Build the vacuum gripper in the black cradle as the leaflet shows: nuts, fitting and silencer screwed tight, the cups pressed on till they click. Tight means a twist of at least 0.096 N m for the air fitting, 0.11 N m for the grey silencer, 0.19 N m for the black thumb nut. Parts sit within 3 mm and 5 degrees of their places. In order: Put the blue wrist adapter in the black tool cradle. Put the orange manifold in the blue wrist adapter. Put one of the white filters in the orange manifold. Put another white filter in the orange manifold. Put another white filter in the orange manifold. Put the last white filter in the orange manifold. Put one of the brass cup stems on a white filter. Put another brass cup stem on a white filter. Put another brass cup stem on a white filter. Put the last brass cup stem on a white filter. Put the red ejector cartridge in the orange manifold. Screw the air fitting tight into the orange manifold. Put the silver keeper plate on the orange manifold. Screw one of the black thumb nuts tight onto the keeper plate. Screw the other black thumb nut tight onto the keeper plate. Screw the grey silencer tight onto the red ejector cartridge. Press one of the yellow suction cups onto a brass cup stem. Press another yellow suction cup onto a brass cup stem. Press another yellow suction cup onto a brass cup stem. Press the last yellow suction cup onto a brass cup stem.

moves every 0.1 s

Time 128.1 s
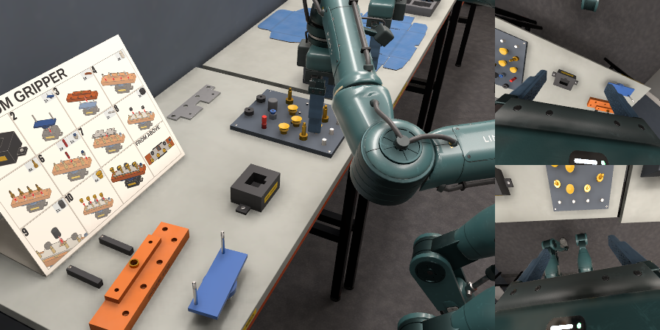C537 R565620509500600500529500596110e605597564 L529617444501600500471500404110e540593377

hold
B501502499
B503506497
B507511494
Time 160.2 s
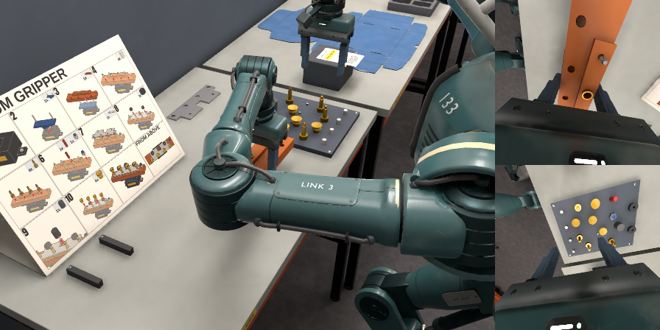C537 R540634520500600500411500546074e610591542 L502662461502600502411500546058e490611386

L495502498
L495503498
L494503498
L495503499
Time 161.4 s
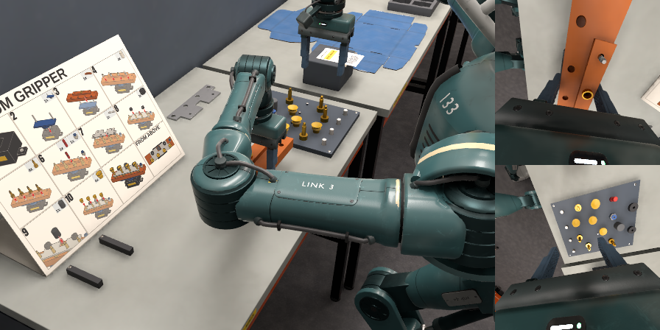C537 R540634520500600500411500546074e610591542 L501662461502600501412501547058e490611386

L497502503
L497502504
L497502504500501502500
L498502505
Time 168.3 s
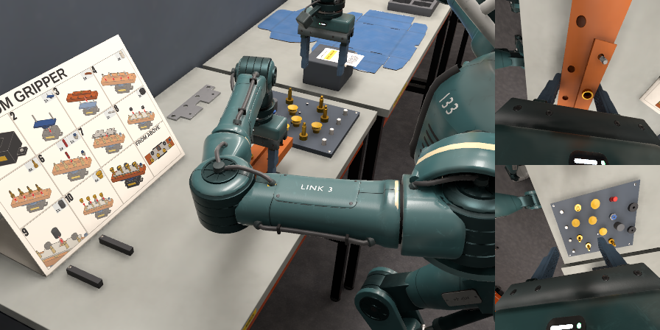C537 R540634520500600500411500546074e610591542 L502662461502600503410500544058e490612385

hold
L501502501
L502502502
L503502503
hold
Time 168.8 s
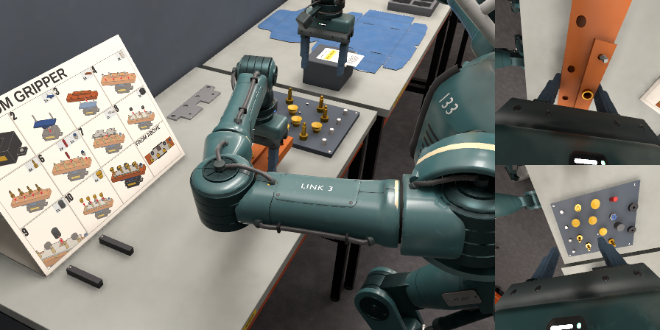C537 R540634520500600500411500546074e610591542 L502662461501600502410500544058e490612386

L503502502
L504502502
L505502502
L506502502
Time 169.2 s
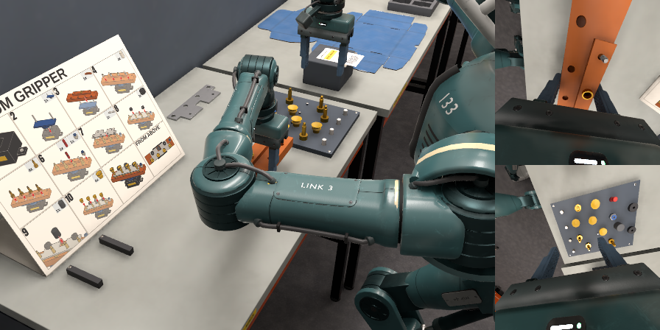C537 R540634520500600500411500546074e610591542 L502662461500600502410500544058e490612387

L507501502
L508502502
L508502501500501499500
L506502501500502498500
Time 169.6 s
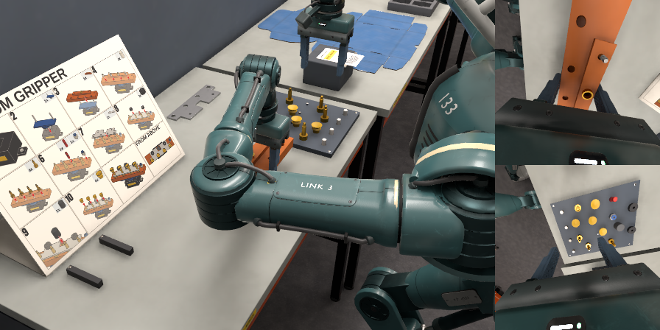C537 R540634520500600500411500546074e610591542 L502662461499600502410498544058e490612387

L504502500500503498500
L502502500500503498500
L501502499
L499502499500502499500
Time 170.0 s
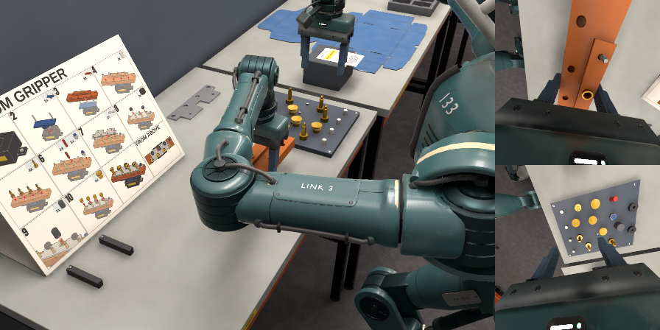C537 R540634520500600500411500546074e610591542 L502662461501600503412500547058e490612386

hold
L499502500499499500500
L500502500
L500502500499498501500
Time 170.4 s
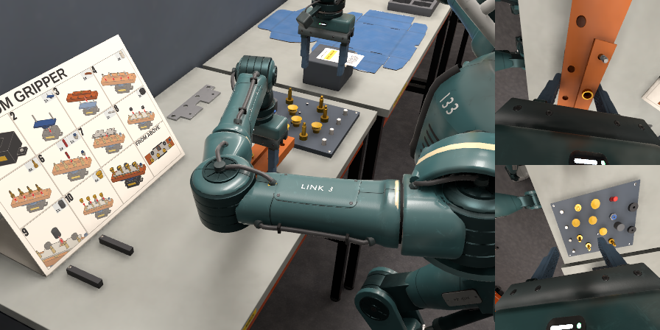C537 R540634520500600500411500546074e610591542 L502662461502600503411500546058e490612386

hold
hold
L500502500499501501500
hold
L500502499499502501500
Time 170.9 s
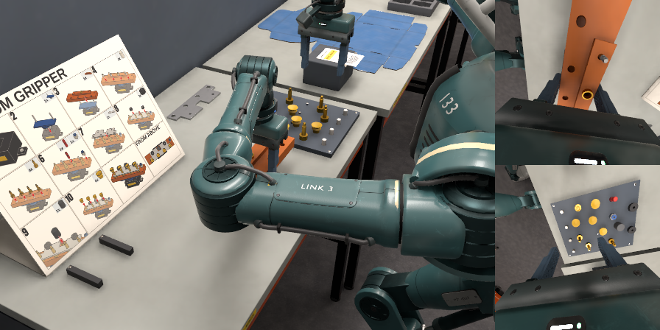C537 R540634520500600500411500546074e610591542 L502662461501600502411500546058e490612386

hold
L501502498
L501502497
L500502496
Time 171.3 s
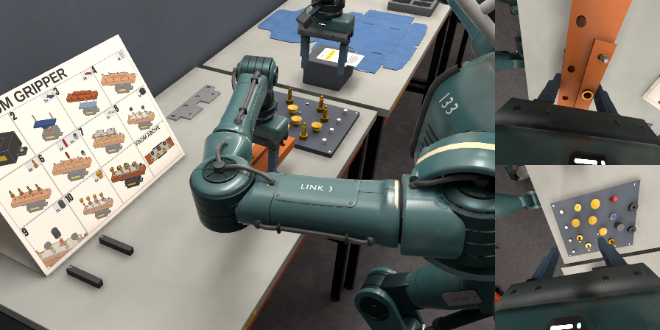C537 R540634520500600500411500546074e610591542 L502662461501600503412499547058e490612386

L500502495
L500503496
L499502496
L499502497
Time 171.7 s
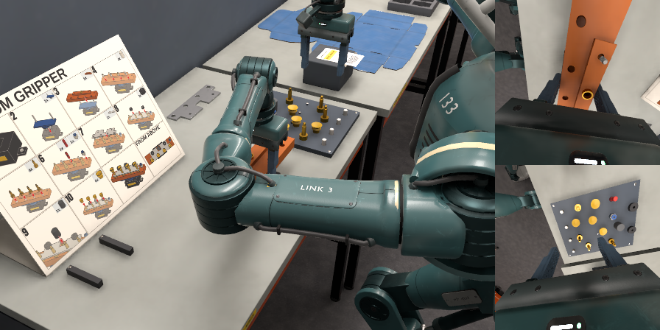C537 R540634520500600500411500546074e610591542 L502662461501600503412500547058e490612385

L500503498
L499503497
hold
L498502497499501501500
L499502497499502501500
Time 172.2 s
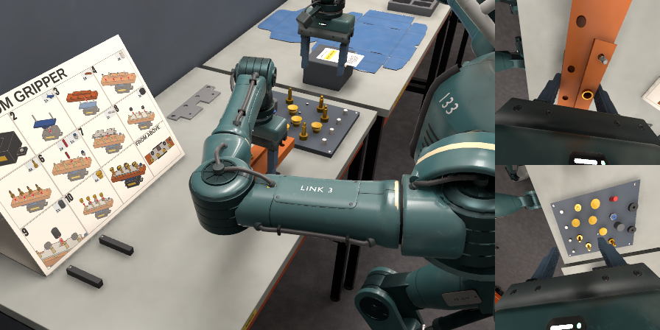C537 R540634520500600500411500546074e610591542 L502662461502600504412500548058e490613385

L498502498
hold
L498503497
L499502497
L498502498
hold
L499502497
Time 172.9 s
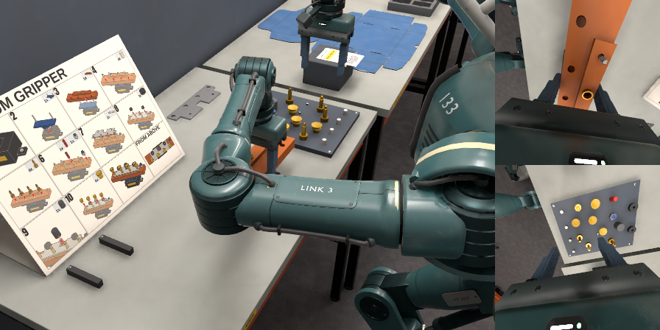C537 R540634520500600500411500546074e610591542 L502662461502600503413500548058e490613385

hold
hold
L498503497498501501500
hold
hold
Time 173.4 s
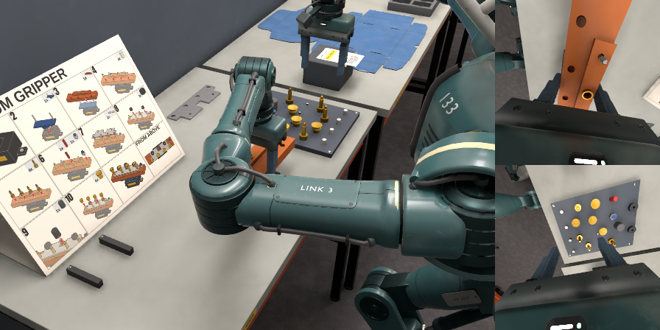C537 R540634520500600500411500546074e610591542 L502662461502600503413501549058e490613385

L500499500500500500500
hold
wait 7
L500500500500500500518
hold
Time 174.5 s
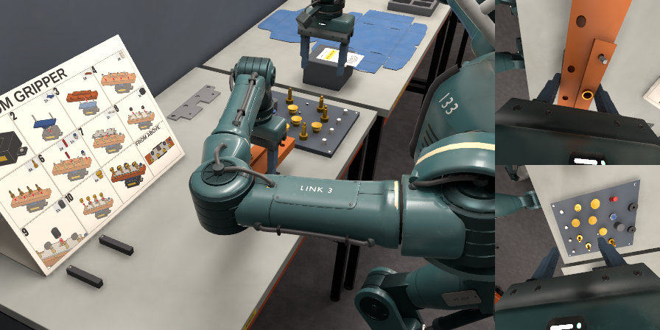C537 R540634520500600500411500546074e610591542 L502662461502600503413500549064e490613385

hold
hold
hold
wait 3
R500494500 L500494498499499501500
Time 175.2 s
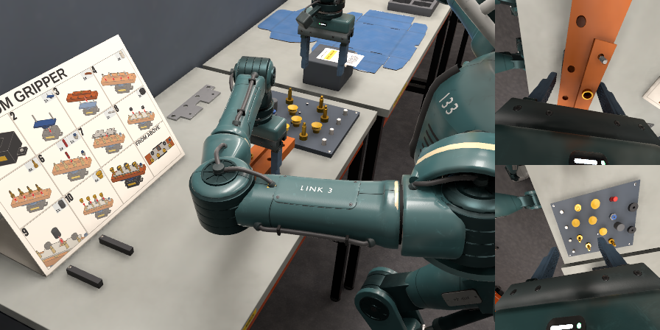C537 R540634520500600500411500546074e610591542 L502662461502600503413501549076e490613385

R500489499500499500500 L499487497
R500490498500492500500 L499479497
R500497497500482500460 L499477496
R501503496500467500460 L496481491
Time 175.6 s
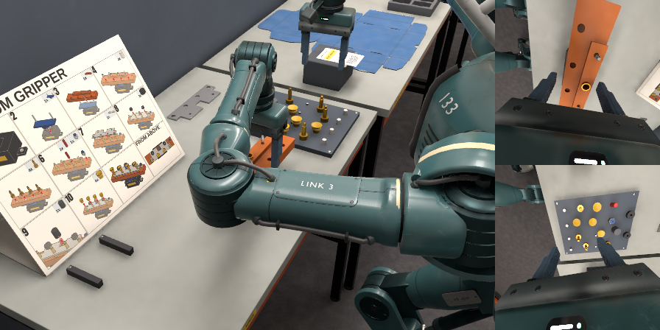C537 R540631519500600500404500529067e609590542 L501653459501600502412500548076e489609385

R501507495500454500460 L492487482
R501509494500447500461 L485489469499500500500
R501511494500445500500 L480489459499500501500
R501512494499445500500e499503500 L478488453
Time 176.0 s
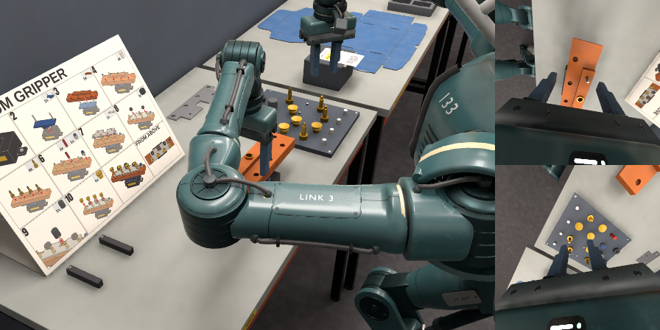C537 R540635517500600500410500455031e609593542 L495649446501600502412499548076e487607374

R501512493499445500500 L478488451
R501512493500445500500 L477487451499500500500e500491454
R501512494500444500500e500506501 L477488452
R501512494500444500500e500505501 L477488452498500500500
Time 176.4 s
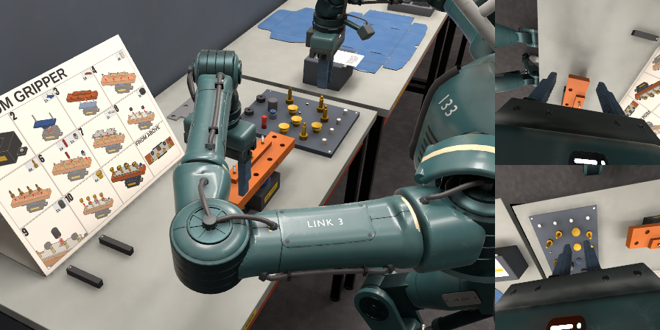C537 R541640514500600500470500405024e609595542 L485643425500600501412500548076e487604353

R501511493500445500500e500504501 L478487451
R501513493500445500500e498505500 L478488451
R501512493499445500500 L477487452499500501500
R501512493499445500500 L477487452
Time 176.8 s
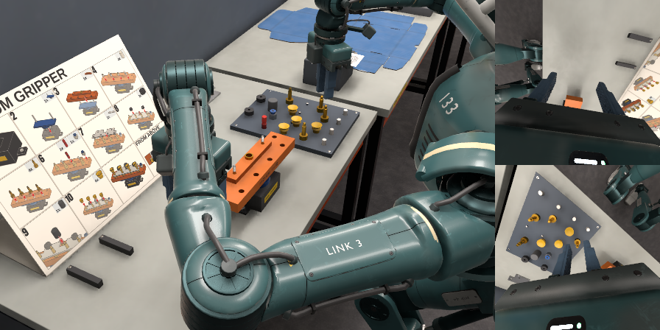C537 R541645511500600500547500412024e608597543 L476638405500600500412500548076e492602336

R501513494500444500500 L477488452
R501512493500444500500 L478488452
R501512493500445500500 L479488454
R501512493500445500500e499501500 L482492462499500501500
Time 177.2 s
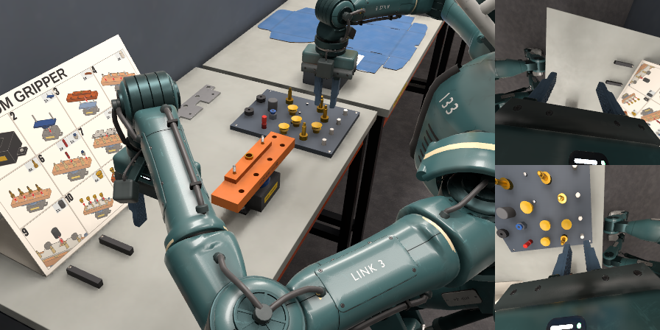C537 R541650509500600500596500473024e608600543 L466633385500600500412500548076e498602323

R501512494500444500500 L486496471
R501512494499444500500 L492503483
R501512493499445500500 L497508493
R501511494500447500500 L499508499499500500500
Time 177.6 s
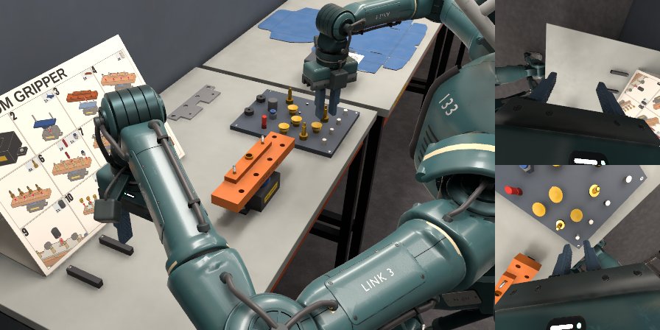C537 R542655506500600500587500550024e607602543 L464634379499600499412500548076e501602318

R501510495500449500500
R501507496500458500500
R500505498500469500500e500498500
R500506498500483500500e498500500
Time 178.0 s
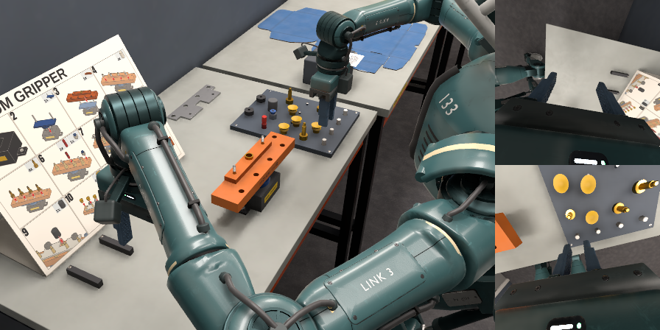C537 R542658505500600500548500588024e606603543 L463635379499600499412500548076e501602319

R500508498e499502500
R501507498
hold
hold
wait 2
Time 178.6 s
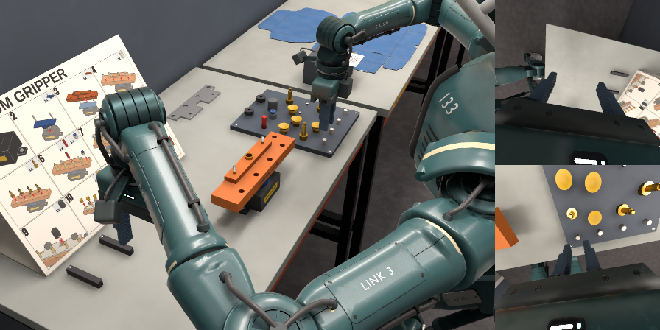C537 R542660504500600500546500589024e606604543 L463635379499600499412500548076e501602319

R500506501
R500513501
R501521501
R501524500
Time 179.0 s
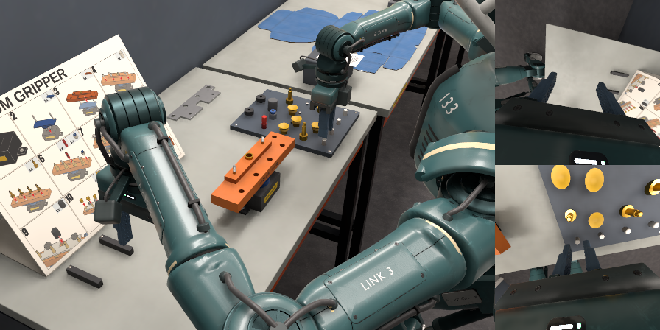C537 R542667504500600500546500589024e606605542 L463635379499600499412500548076e501602319

R500521500
R500514500
R500506500
R500502500
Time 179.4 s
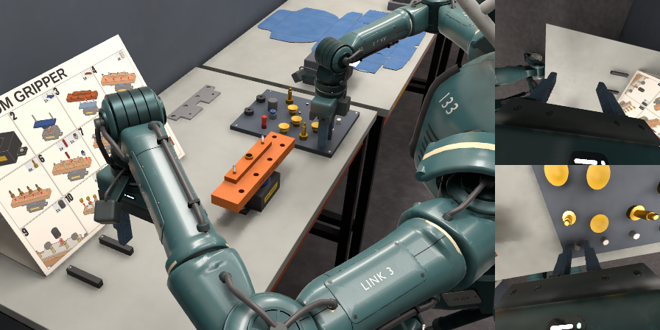C537 R542671504500600500546500589024e606608542 L463635379499600499412500548076e501602319

hold
R500500500500500500484
hold
hold
hold
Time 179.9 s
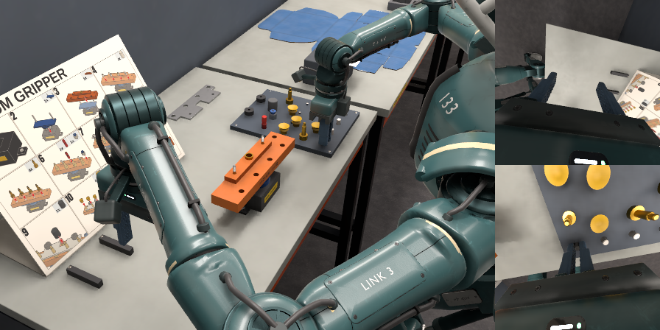C537 R542672504500600500546500589009e606608542 L463635379499600499412500548076e501602319

R500500500500500500497
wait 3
R500493500
R498485498
R492477490
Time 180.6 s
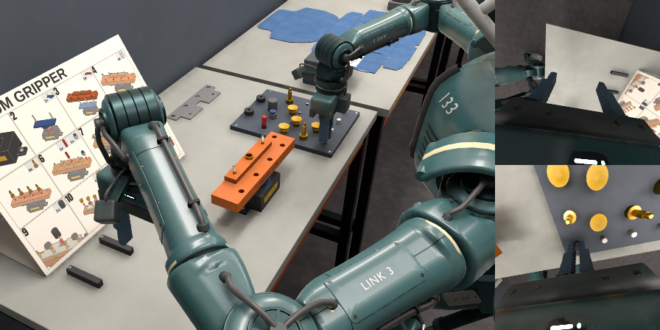C537 R542669504500600500546500589009e606607542 L463635379499600499412500548076e501602319

R485474479
R478473470
R474474465e457487488 Le500500501
R472476462e455486484
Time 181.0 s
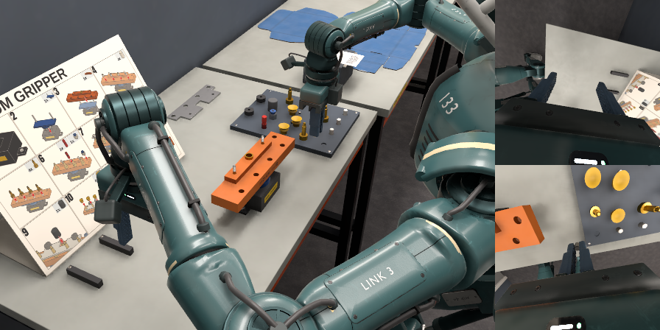C537 R534658493500600500546500589009e592603539 L463635379499600499412500548076e501602319

R472480460e456488481
R471486458 Le501498499
R470491458
R469496457
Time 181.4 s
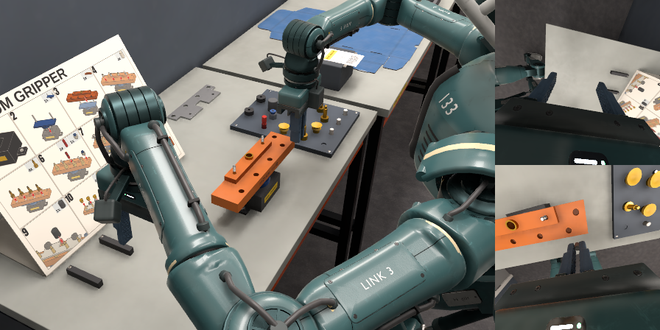C537 R521651476500600500546500589009e573598529 L463634379499600499412499548076e501602318

R469499457
R468499457
R469499457
R469499457
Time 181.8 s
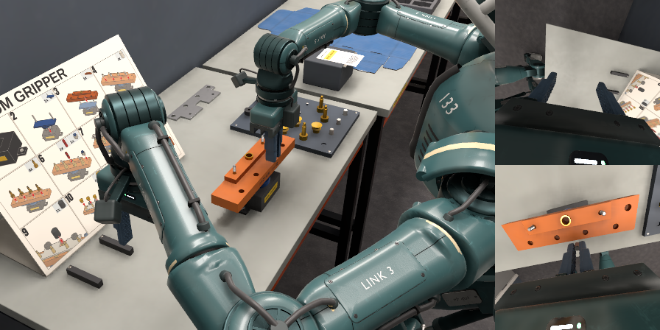C537 R508650458501600500546499589009e556598514 L463635379499600499412500548076e501602318

R470499458
R473499463
R478500470
R485504481
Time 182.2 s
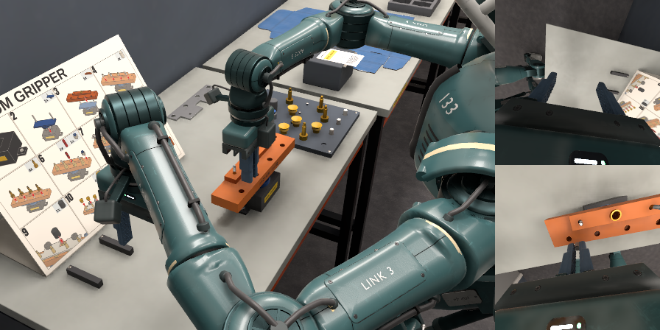C537 R497650442501600500546499589009e546598497 L463635379499600499412500548076e501602318

R493508491
R497507498
hold
R500500500
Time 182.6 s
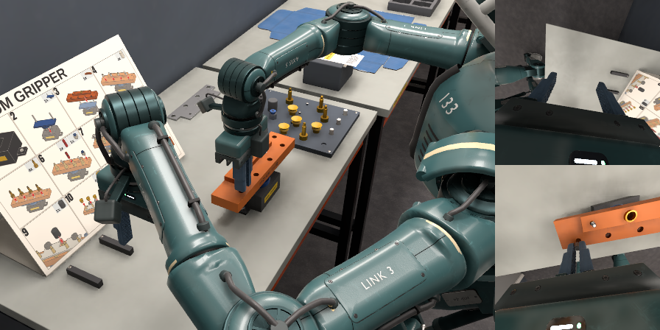C537 R495652440500600500546500589009e545599495 L463635379499600499412500548076e501602318

hold
hold
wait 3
R499500502
R499501503
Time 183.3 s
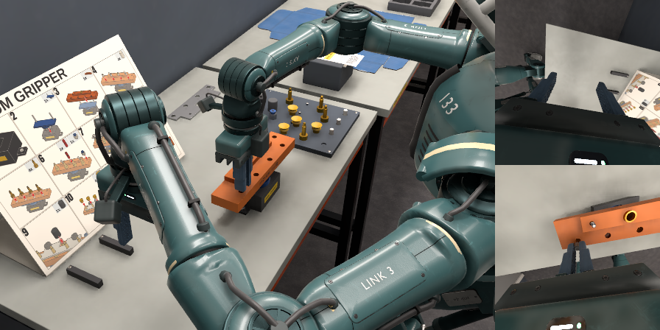C537 R495652440500600500546500589009e545599495 L463635379499600499412500548076e501602318

R499501503
R499502502
R499504501
R500505501
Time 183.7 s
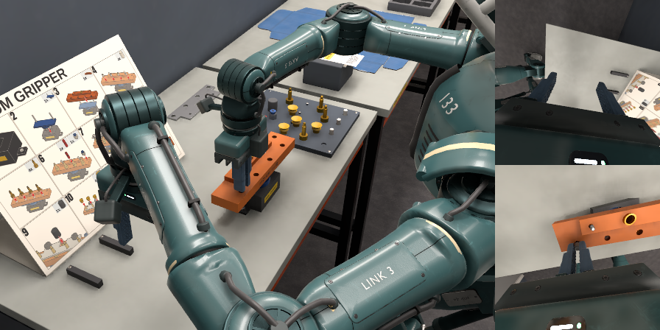C537 R495654441500600500546500589009e545600495 L463635379499600499412500548076e501602318

R500505500
R500505500
R500506500
R500504500
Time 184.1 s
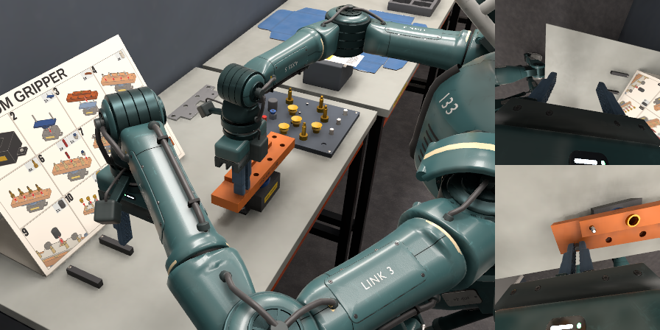C537 R495656441500600500546500589009e545601495 L463635379499600499412500548076e501602318

hold
hold
R500500500500500500509
hold
hold
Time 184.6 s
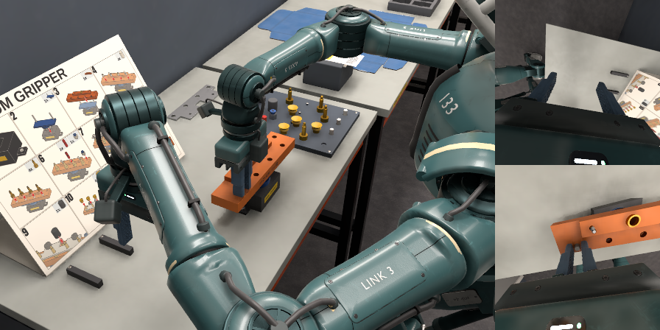C537 R494656441500600500546500589018e545601495 L463635379499600499412500548076e501602318

hold
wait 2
R501493501
R502486503
R509486513
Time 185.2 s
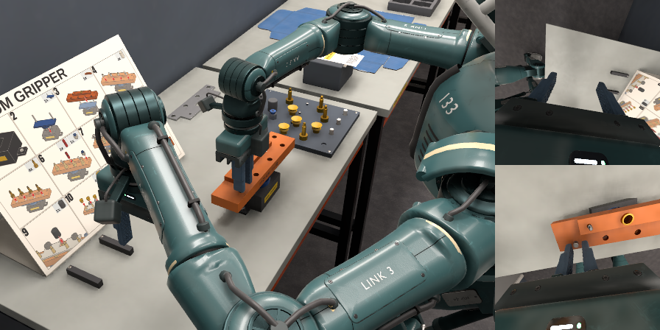C537 R495652442500600500546500589018e546600496 L463635379499600499412500548076e501602318

R517492525500500500506
R526497537
R531501543
R533503546
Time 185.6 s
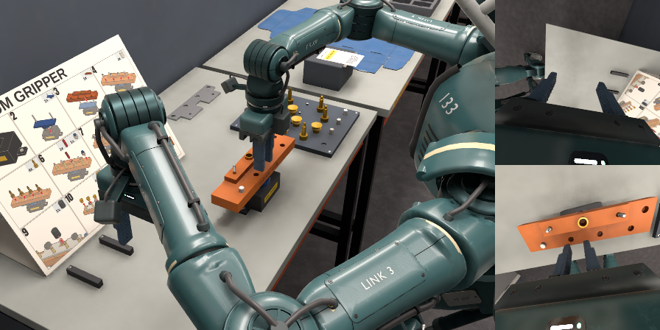C537 R507651458499600500546500589024e554599511 L463635379499600499412500548076e501602318

R533504547
R533504547
R533503547
R533503547
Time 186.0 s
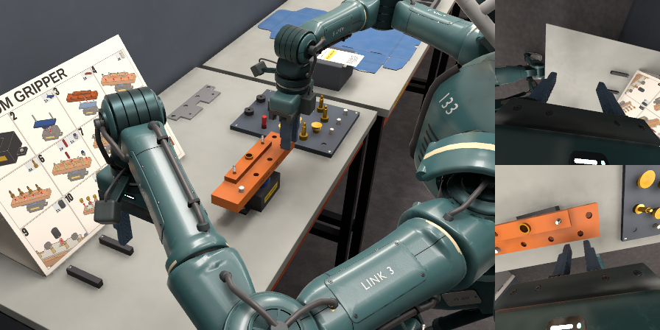C537 R520653477499600500546500589024e571600528 L463635379499600499412500548076e501602318

R533504547
R533505547e551502526
R533506547e553501522
R533507547e553502517
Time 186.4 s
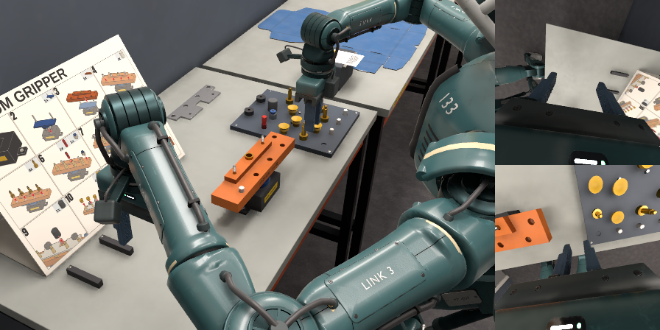C537 R535655497500600500546500589024e592601539 L463635379499600499412500548076e501602318

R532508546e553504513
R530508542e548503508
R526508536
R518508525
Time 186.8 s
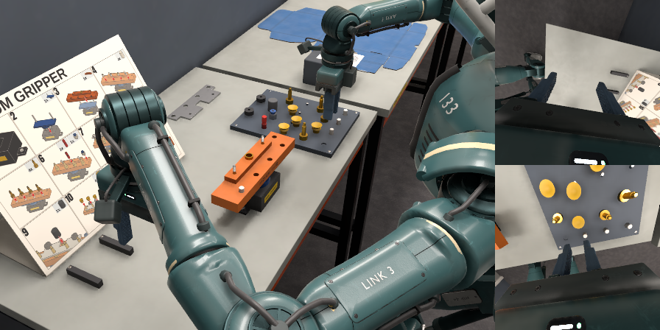C537 R547658513500600500546500589024e613603543 L463635379499600499412500548076e501602318

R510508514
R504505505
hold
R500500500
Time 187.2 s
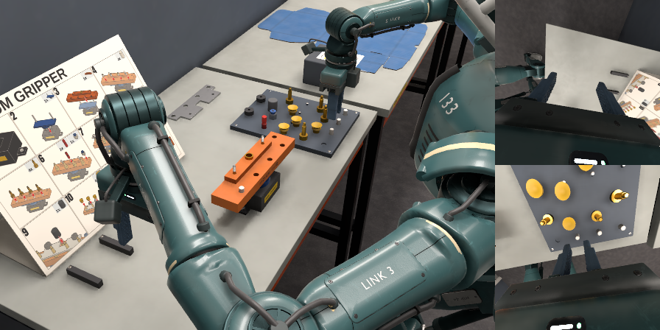C537 R548660515500600500546500589024e617603543 L463635379499600499412500548076e501602318

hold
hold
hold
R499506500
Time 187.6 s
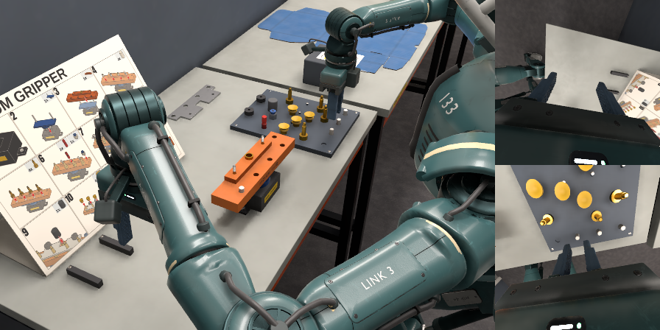C537 R548660515500600500546500589024e617603543 L463635379499600499412500548076e501602318

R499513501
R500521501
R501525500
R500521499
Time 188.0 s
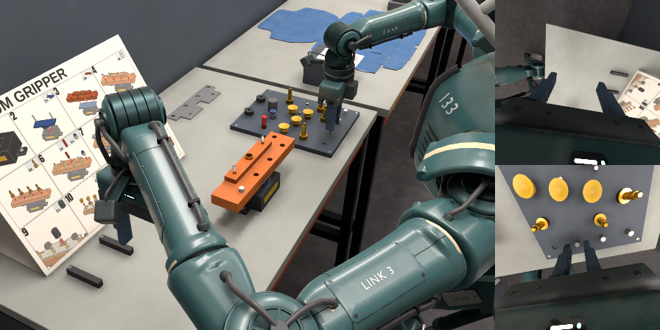C537 R548669515500600500546500589024e617606543 L463635379499600499412500548076e501602318

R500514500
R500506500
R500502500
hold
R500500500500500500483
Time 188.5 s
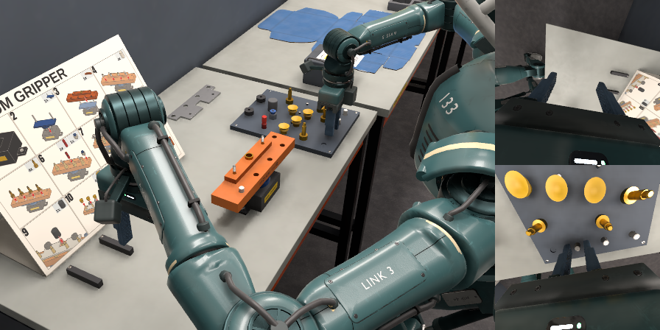C537 R548671515500600500546500589024e616607543 L463635379499600499412500548076e501602318

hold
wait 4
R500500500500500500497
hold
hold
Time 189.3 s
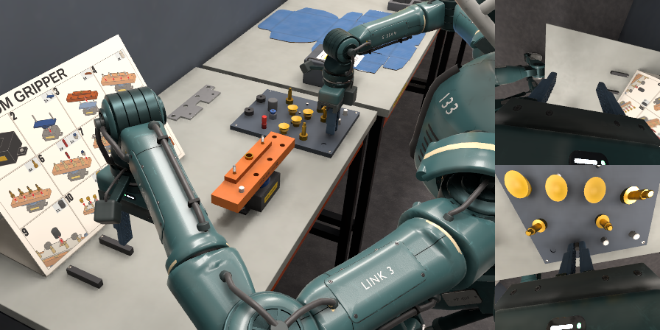C537 R548671515500600500546500589009e616607543 L463635379499600499412500548076e501602318

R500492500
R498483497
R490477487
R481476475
